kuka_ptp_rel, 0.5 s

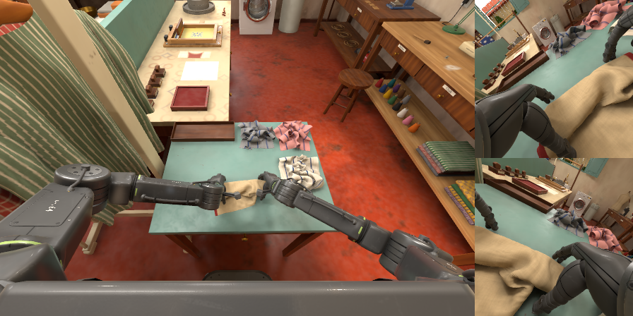R joints 21 36 -60 99 7 -49 75, 464 -97 816, 2 29 -96, 100 -5 0, 78, tips 13 -6 104, 20 84 105, 6 85 105, -8 34 55, -18 33 50. L joints 56 28 -108 99 10 -64 111, 451 55 819, 1 -12 -99, -100 -10 1, 81, tips 12 10 103, 20 -89 104, 6 -90 105, -8 -33 55, -18 -33 50. Torso joints 839. Base. Head 0 54. Camera 126 0 1498, 58 0 -82, 0 -100 0

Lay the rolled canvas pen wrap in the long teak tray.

R: PTP_REL {A1 0.03, A2 -0.11, A3 0.00, A4 -0.36, A5 0.06, A6 0.23, A7 -0.08}
R: GRIP(79.0)
R: SET_middle({middle_x -1.3, middle_y 2.8, middle_z -0.6})
L: PTP_REL {A1 -0.17, A2 -0.24, A3 0.09, A4 -0.49, A5 0.01, A6 0.22, A7 -0.09}
